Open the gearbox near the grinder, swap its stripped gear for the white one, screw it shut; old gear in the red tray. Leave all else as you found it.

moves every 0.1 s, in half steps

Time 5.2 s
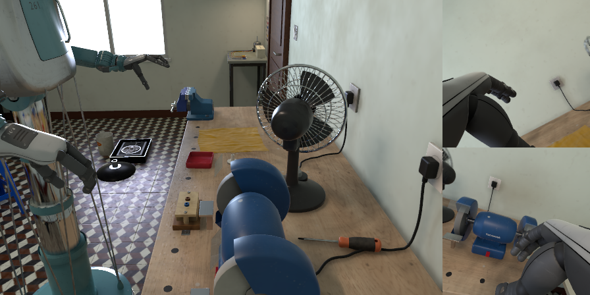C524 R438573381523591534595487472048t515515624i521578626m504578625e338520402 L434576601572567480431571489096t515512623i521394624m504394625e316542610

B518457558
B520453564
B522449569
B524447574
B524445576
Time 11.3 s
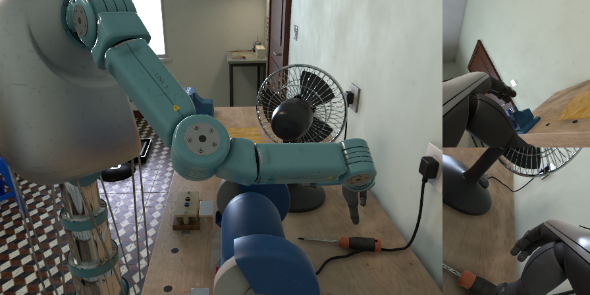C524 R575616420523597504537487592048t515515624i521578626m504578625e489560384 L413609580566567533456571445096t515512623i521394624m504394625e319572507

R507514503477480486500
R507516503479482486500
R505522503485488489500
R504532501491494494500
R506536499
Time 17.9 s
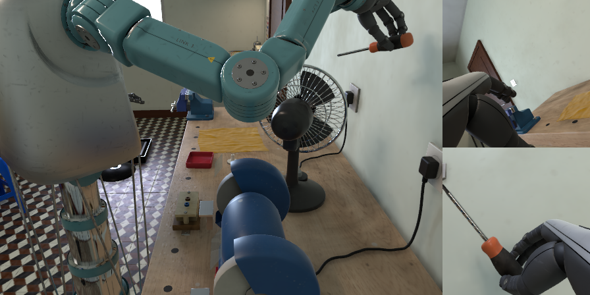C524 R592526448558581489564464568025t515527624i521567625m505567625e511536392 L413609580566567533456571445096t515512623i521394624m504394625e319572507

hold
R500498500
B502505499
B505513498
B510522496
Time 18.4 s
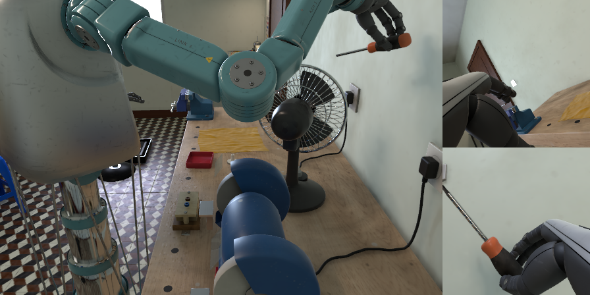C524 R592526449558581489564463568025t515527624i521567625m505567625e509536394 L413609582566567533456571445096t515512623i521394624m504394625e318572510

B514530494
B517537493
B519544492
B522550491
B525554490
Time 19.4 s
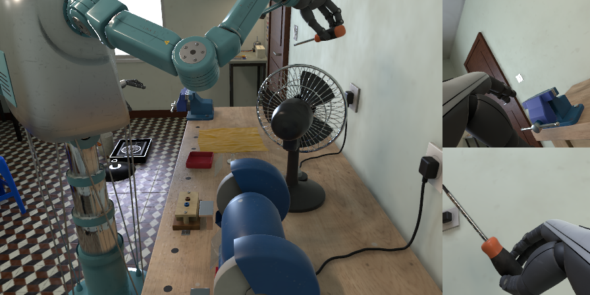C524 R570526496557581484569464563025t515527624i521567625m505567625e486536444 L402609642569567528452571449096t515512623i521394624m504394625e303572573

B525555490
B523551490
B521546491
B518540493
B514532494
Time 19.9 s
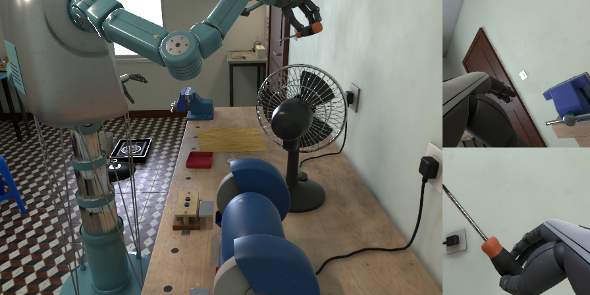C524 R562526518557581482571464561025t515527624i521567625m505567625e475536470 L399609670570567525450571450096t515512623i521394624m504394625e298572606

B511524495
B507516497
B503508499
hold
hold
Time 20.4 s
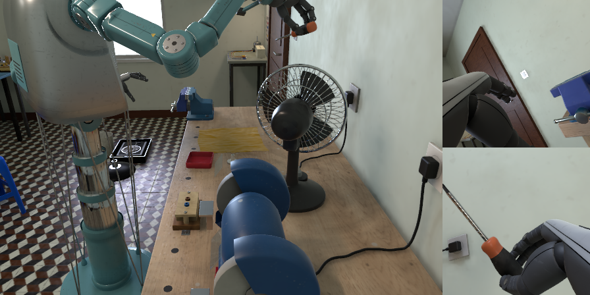C524 R560526523556581482571464560025t515527624i521567625m505567625e472536477 L399609676570567525450571451096t515512623i521394624m504394625e296572615

hold
hold
Rt503519494
hold
hold
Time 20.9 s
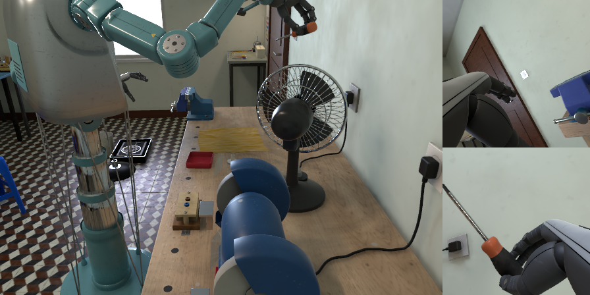C524 R560526523556581482571464560025t515527624i521567625m505567625e472536477 L399609675570567525450571451096t515512623i521394624m504394625e296572614

R489520498503508504500
R478542500503516505500
R465564501506524509500
R457580501508530511500
R456590503507532513500
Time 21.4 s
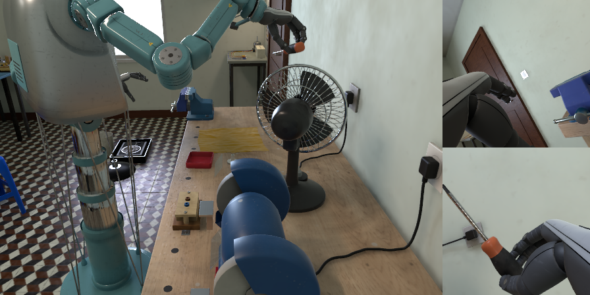C524 R552542522546585476584467543025t515527624i521567625m505567625e468543477 L399609675570567525450571451096t515512623i521394624m504394625e296572615

R456594503507534513500
R458594504509536514500
R458594506509536514500
R460594506509534513500
R460596504507534513500
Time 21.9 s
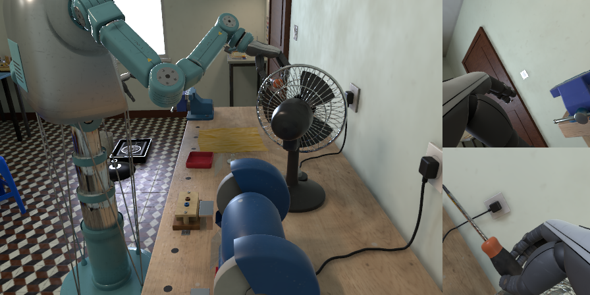C524 R540568523527592471596475511025t515527624i521567625m505567625e462557482 L399609675570567525450571451096t515512623i521394624m504394625e296572615

R460596502507536513500
R459596500509536513500
R460596496509534513500
R460596492509534513500
R457596488509534513500
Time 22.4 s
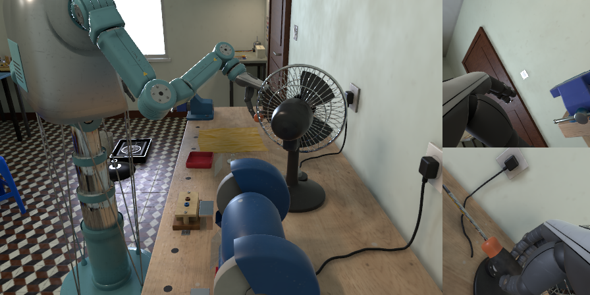C524 R528594522506596473597487477025t515527624i521567625m505567625e453569490 L399609675570567525450571451096t515512623i521394624m504394625e296572615

R456594486509534513500e464530515
R460588484509534513500e471524516
R468580484508534511500
R480566490508528509500
R489556494506520507500
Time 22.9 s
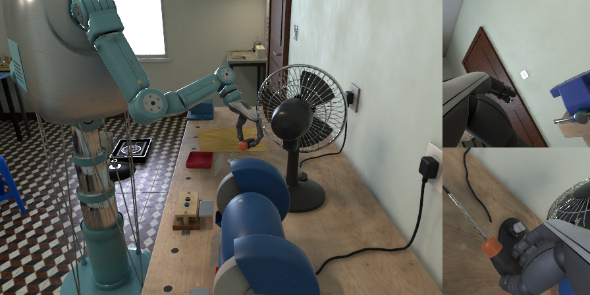C524 R520615519490597480587499451025t516527624i521567625m505567625e446576495 L399609675570567525450571451096t515512623i521394624m504394625e296572615

R497548496
R500542500
R500524500
hold
hold
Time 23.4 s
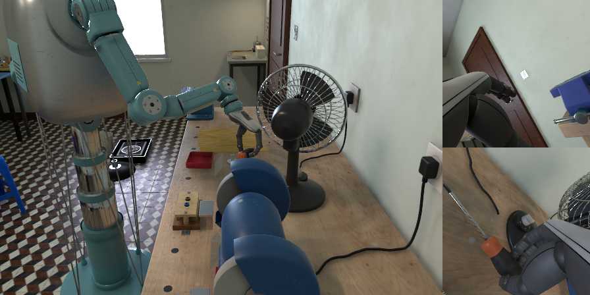C524 R519623519488597481585500448025t516527624i521567625m505566625e444577497 L399609675570567525450571451096t515512623i521394624m504394625e296572615

hold
R500516500
R500532500
R500538502
R500536502
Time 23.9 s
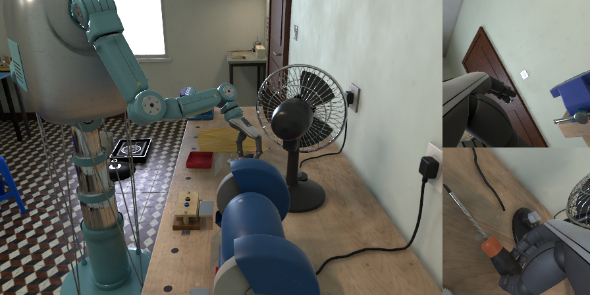C524 R519630519488597481585500448025t516527624i521567625m505566625e444578498 L399609675570567525450571451096t515512623i521394624m504394625e296572615

R500534500
R500528500
R500522500
R500520500
R500512500
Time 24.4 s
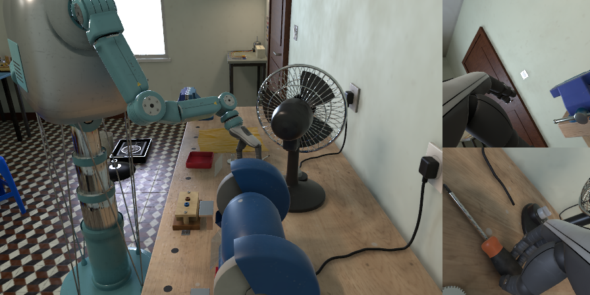C524 R519637519488597481585500448025t516527624i521567625m505567625e443578500 L399609675570567525450571451096t515512623i521394624m504394625e296572615

hold
hold
Rt501515497i500490498m500496499
R500500500t500505499i500497499m500499499
Rt500499500i500501500m500501500
Rt500499500
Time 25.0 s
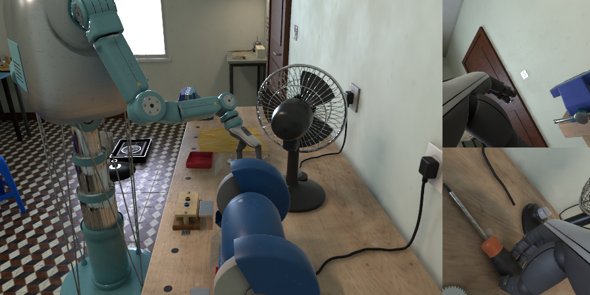C524 R519637519488597481585500448027t515526624i521568625m504567624e443578500 L399609675570567525450571451096t515512623i521394624m504394625e296572615

Rt500498500i500502500m500502500
Rt500498500i500502500m500503500
R500498500505502495500t500495500i500505500m500505500
R502496502513506491500
R503494504520510488500m500503501
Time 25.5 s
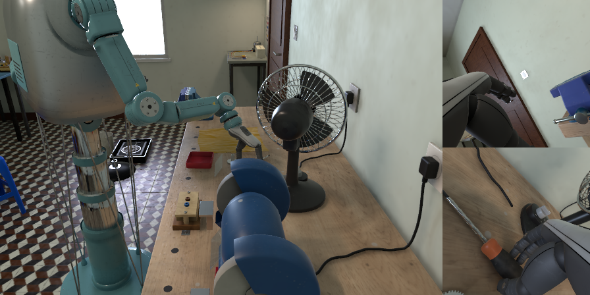C524 R520637519491599486584500446036t515521624i521573625m504572625e442579499 L399609675570567525450571451096t515512623i521394624m504394625e296572615

R500494502525512485500e477504478
R500494500527508480500
R497494496529504480500
R497494495531502480500
R497496495530502478500
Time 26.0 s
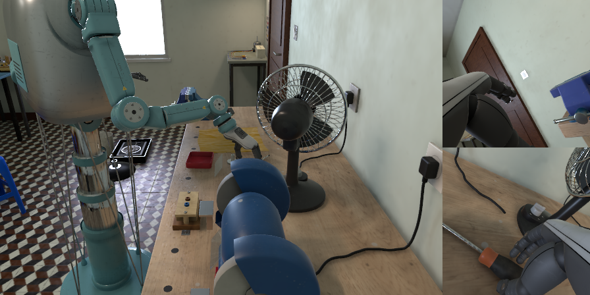C524 R520635520510599514581500441039t515520624i521574625m504574626e433580492 L399609675570567525450571451096t515512623i521394624m504394625e296572615

R495500495528500478500
R495502495528500478500
R497502495530500478500
R497502495531500480500
R495502495529500480500
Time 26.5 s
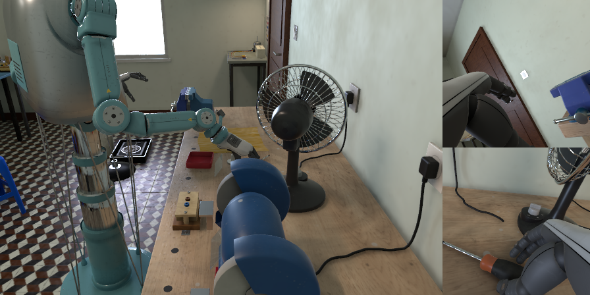C524 R520635519529587540581500441039t515520624i521574625m504573626e421580486 L399609675570567525450571451096t515512623i521394624m504394625e296572615

R495504495528500478500
R497504495530500478500
R497502495531500480500
R497502496529500480500
R497504496527500480500
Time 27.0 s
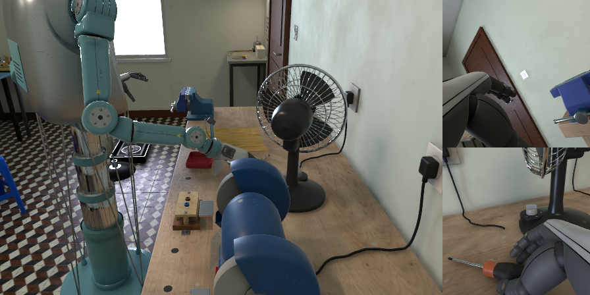C524 R519635519544566561581501441039t515520624i521574625m504573626e413580485 L399609675570567525450571451096t515512623i521394624m504394625e296572615

R498502498521500483500
R500500498514500489500
R500500500507500494500
hold
hold
hold
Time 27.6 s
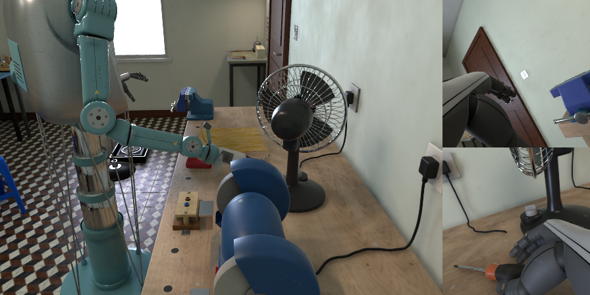C524 R519634519548557566581500441039t515520624i521574625m504573626e411581486 L399609675570567525450571451096t515512623i521394624m504394625e296572615

R502506502500502500500
R503514504
R503516504500502500500
R500514502
R500508500
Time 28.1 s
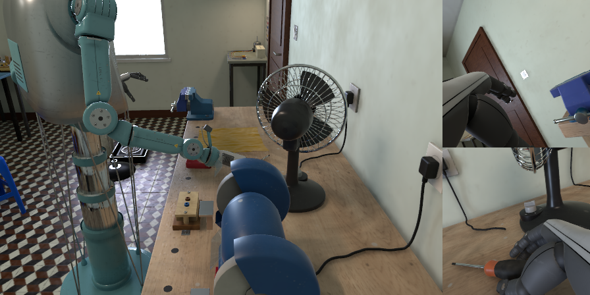C524 R520637520549557566580500440039t515520624i521574625m504573626e412582489 L399609675570567525450571451096t515512623i521394624m504394625e296572615

hold
R500504500m499501500
hold
Rt500504500i500497500m499498500
Rt500506500i500495500m500496500
Ri500495500
Rt500505500i500495500m500495500
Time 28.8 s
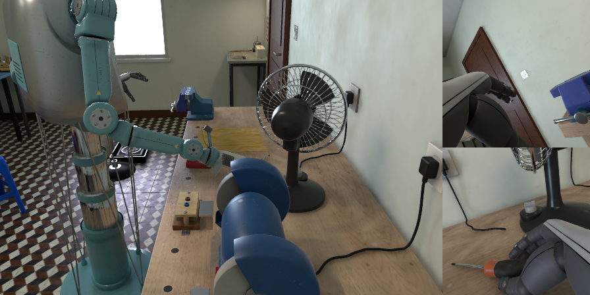C524 R520637519550557566580500440032t515524624i521571626m505572625e412582489 L399609675570567525450571451096t515512623i521394624m504394625e296572615

Rt500504500i500495500m499495500
Rt500504500i500495500
Rt500499500i500499500m499495500
Rm500495500
Rm500494500
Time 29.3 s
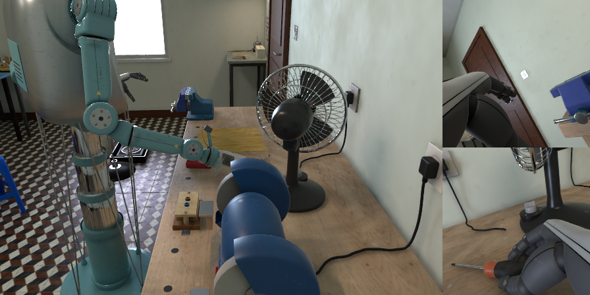C524 R520637519550557566580499440027t515525625i521567626m504567626e412582489 L399609675570567525450571451096t515512623i521394624m504394625e296572615

Rt500507499i500495499m500499499
Rt501515497i499491498m500498499
Rt501522494i499487496m500496498
R498502500t502521494i499487496m500494498
R498490498i499486496m500493498
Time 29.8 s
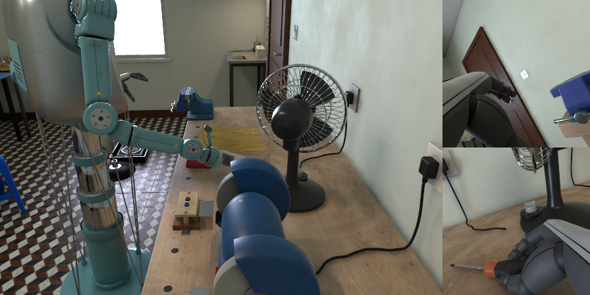C524 R520637520549557566580500440023t515528624i521565625m504567625e412582489 L399609675570567525450571451096t515512623i521394624m504394625e296572615

R498474498
R500460500t501514496i500490497m500495498
R500454500
R502452500t501516496i500490497e495488475
R502456500t502518495i499489497
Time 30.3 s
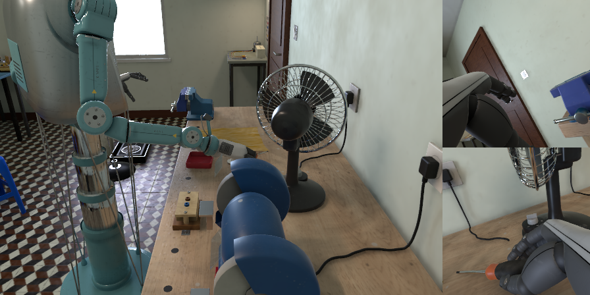C524 R520626519549558565580500440023t515527625i521564625m504566625e410580485 L399609675570567525450571451096t515512623i521394624m504394625e296572615

R500474500t502520494i499488496m500494498
Rt503521494i499487496
R500498500
hold
hold
hold
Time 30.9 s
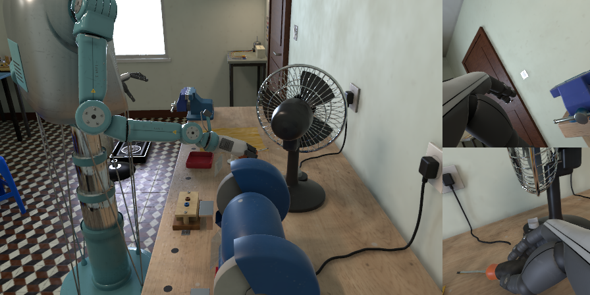C524 R520624520549557566580500440022t515528625i521565626m504566625e409579483 L399609675570567525450571451096t515512623i521394624m504394625e296572615

R500482500500498502500
R500468500501496506500
R501466504501490516500
R500474508503486524500
R495478515502482528500
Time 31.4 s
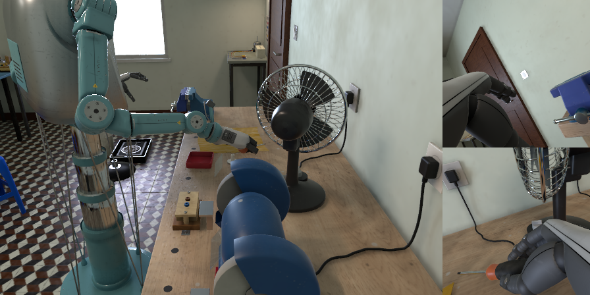C524 R520618520538562569583509445022t515528625i521565626m504566625e415573472 L399609675570567525450571451096t515512623i521394624m504394625e296572615

R490480520500480531500
R485480528500478531500
R482480532500478529500
R479480537497478527500e571438469
R475480540495478527500
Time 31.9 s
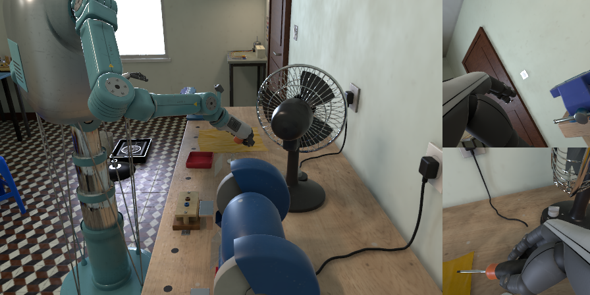C524 R514613528507568573586532462022t515528625i521565626m504566625e433556459 L399609675570567525450571451096t515512623i521394624m504394625e296572615

R471482540495476527500
R468484541495476527500
R465486540493476526500
R461486539491474524500
R458488533486474523500
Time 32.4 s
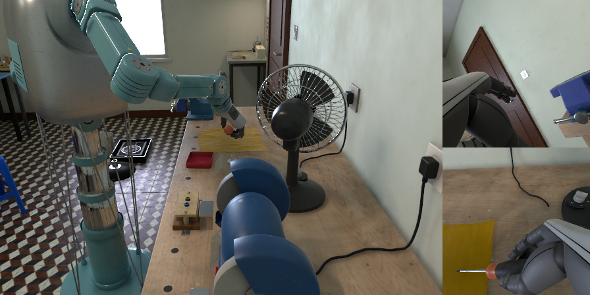C524 R504610539473571565583552478022t515528625i521565626m504566625e448546459 L399609675570567525450571451096t515512623i521394624m504394625e296572615

R457492527484476522500
R455494517482476520500
R454492505479476517500
R454492493477478515500
R454494483474482513500
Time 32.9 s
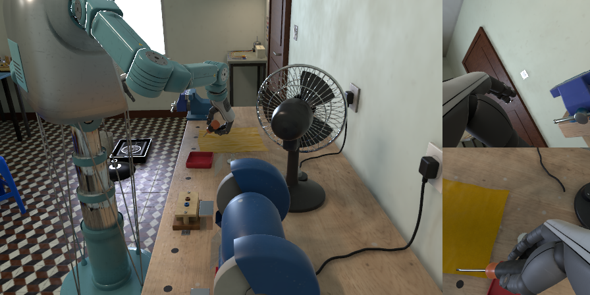C524 R490608541449574543577562484022t515528625i521565626m504566625e456544464 L399609675570567525450571451096t515512623i521394624m504394625e296572615

R458492472469486510500
R460490465467488507500
R462492463466492505500
R466492462470496502500
R478492470476498501500
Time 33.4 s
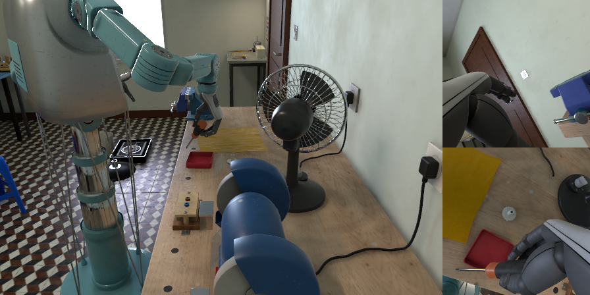C524 R479606531442580515575560473022t515528625i521565626m504566625e459541464 L399609675570567525450571451096t515512623i521394624m504394625e296572615

R483494479484500499500
R492498489492500500500
hold
hold
hold
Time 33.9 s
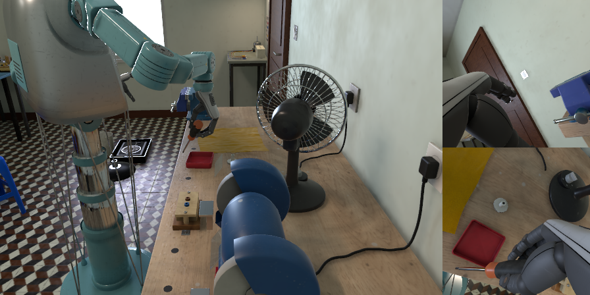C524 R477606528442581509575558468022t516528625i521565626m504566625e459541464 L399609675570567525450571451096t515512623i521394624m504394625e296572615

R500494500 L500496500
R500482500e500486502 L500484500e498484502
R500468500e498472502 L500468500e498466502
R500454502e498462502 L500454500e496456503
R500448500t501520494i500486495m501494499e500458500 L500448500e495454503
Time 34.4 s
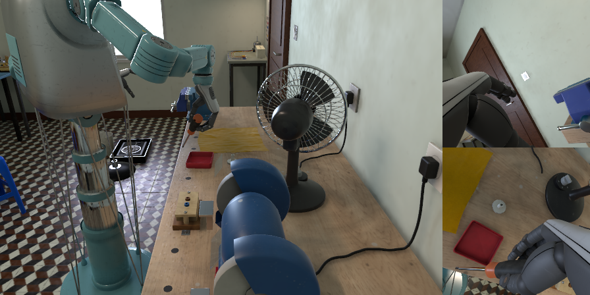C524 R477599528442581509575558468022t516528625i521565626m504566625e459535464 L399602675570567525450571451096t515512623i521394624m504394625e296566615

R500450500e500458500 L500452500e495456503
R500456500e498462500 L500458500e496458503
R500460500e498464502 L498462500e498460502
R500460500e498464502 L498462500e500460500
R500462500e498464502 L500462500e500460500
